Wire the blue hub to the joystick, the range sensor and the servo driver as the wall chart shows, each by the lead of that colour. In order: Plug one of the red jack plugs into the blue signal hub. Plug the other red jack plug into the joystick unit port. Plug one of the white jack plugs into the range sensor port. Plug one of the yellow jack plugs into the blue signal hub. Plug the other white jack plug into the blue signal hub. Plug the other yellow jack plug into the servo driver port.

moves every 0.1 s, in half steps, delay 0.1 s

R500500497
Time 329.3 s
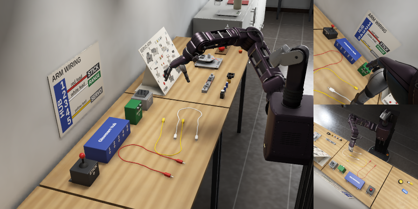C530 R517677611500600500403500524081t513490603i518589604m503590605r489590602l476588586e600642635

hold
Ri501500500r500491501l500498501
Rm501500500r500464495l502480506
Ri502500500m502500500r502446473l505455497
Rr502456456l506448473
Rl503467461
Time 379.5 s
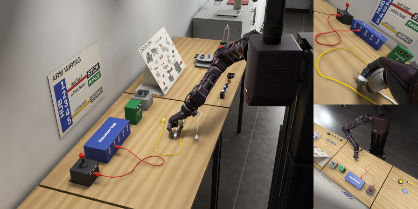C530 R514744605497598480401500516008t513529604i520550605m506550605r492534552l483533547e578668655

R500468500m500495498r500500498l500500498
Rt501510497i499495498m500496498r500500498
Rr500500498l500500498
hold
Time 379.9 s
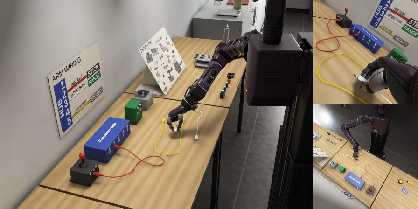C530 R514737606497598480401500516009t512528604i520549605m505549605r492534550l482533545e578665657

R497496500500504500500
R490478512499518501500r500501499l500501499
R481460529497536500500e497482508
R475454546499558499500e494486506
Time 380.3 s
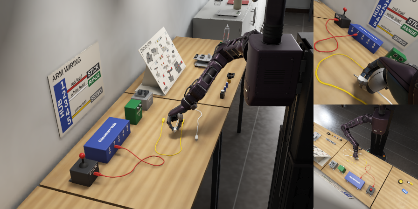C530 R513736606496598480402500520009t512528604i520549605m505550605r492534548l482534543e578664657

R473460553499572499500e487496498
R475472555497578494500r500501499l500501500
R475484552492578488500t501512496i499494498m500495498
R476494550485578484500t501514495m500494498
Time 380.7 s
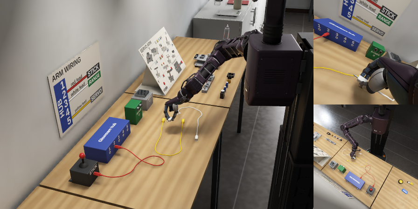C530 R508728617488598481420502560009t512528604i520549605m505550605r492535548l482534543e576663657

R476502548479578484500i499493498r499501499
R478510543476574487500t501514495e466496491
R478514540475574488500m499493497e459482495
R476518539472574491500e459474498
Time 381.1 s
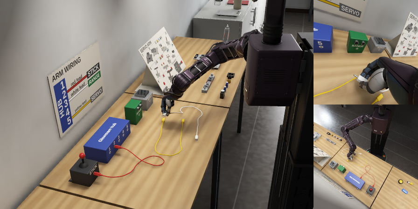C530 R503728626487596474461519590008t512529604i520549605m506550605r491536547l482535543e571665655

R474522536468574495500e465480495
R469526535467574501500e475494491
R465530533469570502500e478510485
R460530527476552504500
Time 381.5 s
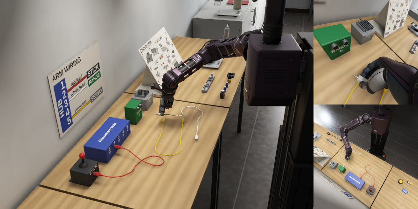C530 R497732633475590464509539592008t512529604i520549605m505550605r491536547l482535543e564661654

R458526523484534504500
R463518516494516503500
R471510511
R483504505
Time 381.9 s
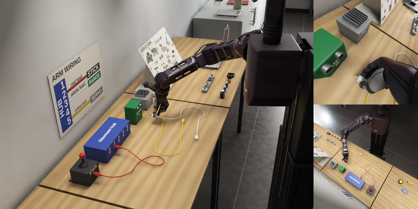C530 R490737638464585461531551580008t512529604i520549605m505550605r491536547l482535543e559665649

R491500503501500501500t502509497i499495498m500494497
hold
hold
Rm500495498
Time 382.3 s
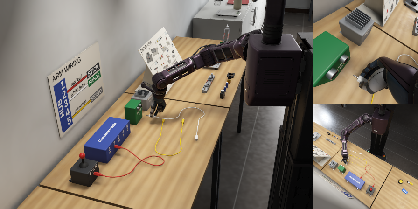C530 R486738639463585461532551580009t512528604i520549605m505550605r491536547l482535543e558665648

hold
hold
hold
hold
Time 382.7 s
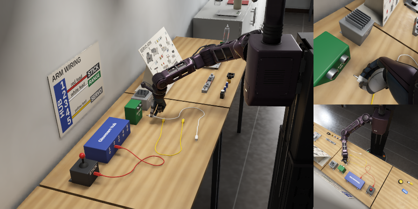C530 R486738639463585461532550580009t512528604i520549605m505550605r491536547l482535543e558665648

R503500497
hold
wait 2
R479500507499502496500
R457502513497506491500
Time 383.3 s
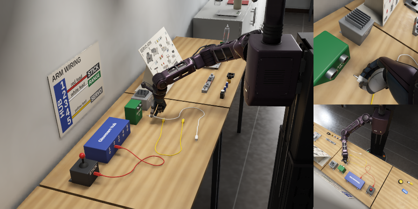C530 R487739639463585461532550580009t512528604i520549605m505550605r491536547l482535543e558665648

R452502513
R464500509t502511497i498494498
R479498507t502513496m500494497
R489496505t502511497
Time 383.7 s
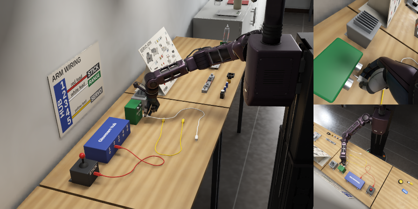C530 R479739642466585461536550579009t512528604i520549605m505550605r491536547l482535543e550666641

R491498503t501509497i499495498m500495498
R491498503
Rm499496498
Rt502510497
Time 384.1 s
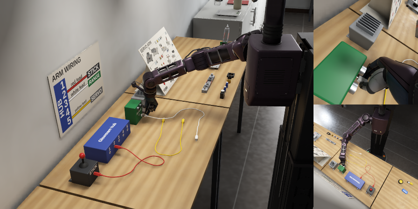C530 R476739643466585461536550579009t511528604i519549605m506550605r491536547l482535543e547666639

hold
hold
R500498497t503517494i499492497m500492496r500500501
R499498496t505526489i498487495m499487494
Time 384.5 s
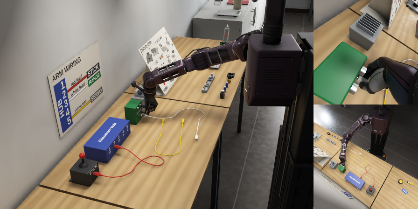C530 R476739643465585461536550579009t511528604i519549605m505550605r491536547l482535543e547666639

R494498497t505528487i498486494m499487493
R492498500t505529486i498485494m499486493
R489496500t506532483i498483492m500484491r500500499
R486496500t507535480i498481491m500482490
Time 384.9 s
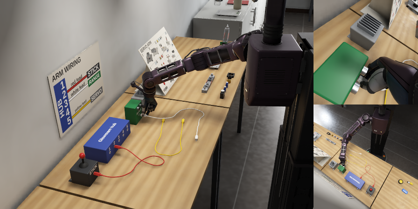C530 R476739643466586461536550579007t511529604i519549605m504549605r491536548l482535543e546666638

R484498498t507536478i497480490m500481489
R484498498
R480496500
R477496499
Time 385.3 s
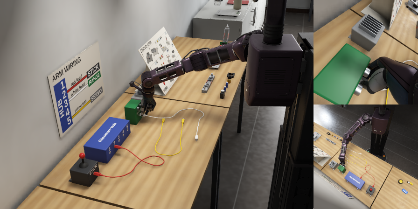C530 R474739643466586461536550579006t511530603i520549605m505549605r491536547l482535543e544666637

R475496499
R477496499
Rt508536478i496481490m499481489
hold
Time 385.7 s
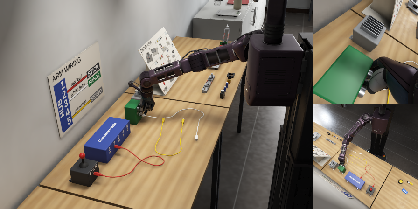C530 R473739644466586461537550579006t509530603i520549605m505550605r491536547l482535543e542666634

R492496497
R502498496
R509500495
R511500495
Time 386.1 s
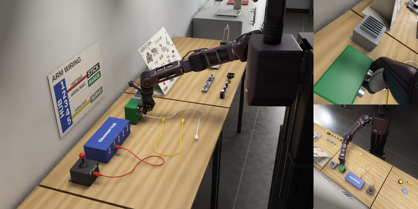C530 R473739644466586462536550579006t510530603i519549605m506550605r491536547l482535543e543666635

R510500496
Rt506533481i497483492m498483491
Rt506536478i497481491m498482490
hold
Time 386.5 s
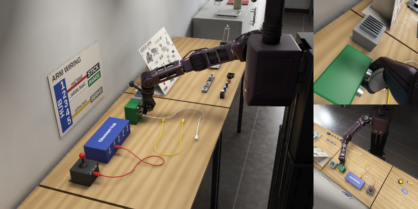C530 R474739644465585461535550579007t511530603i518549605m506550605r491536547l482535543e545666637

hold
R504500499t502520492i499490496m499490496
R500500500t499500500i498499500m500499500
Rt500498500i498502500m500502500
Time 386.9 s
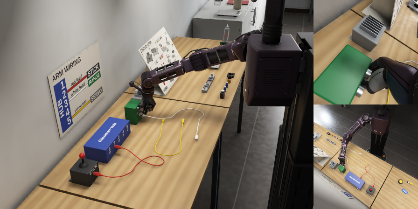C530 R474739644465585461535550579007t511530604i519549605m506550605r491536547l482535543e545666637

Rt500496500i499504500m500504500
Rt501493500i499509500m500508500r500500501l500500501
R504496499t502492500i501508500m500507500r500497503l501498504
R511486500t502495500i501504500m499504500r500498505l500499503
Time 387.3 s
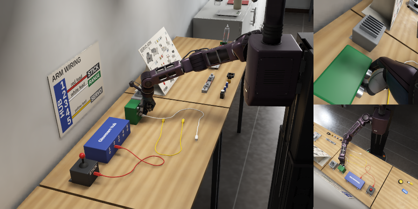C530 R474739644465585461536550579016t511525604i517554605m506554605r491536547l481535543e544666636

R524474505i502501500r500499503l501498504
R544462505r500500502l500499503e545478553
R558454503r500500502l501499503e558468564
R564442492t500501501i501500500e559454565
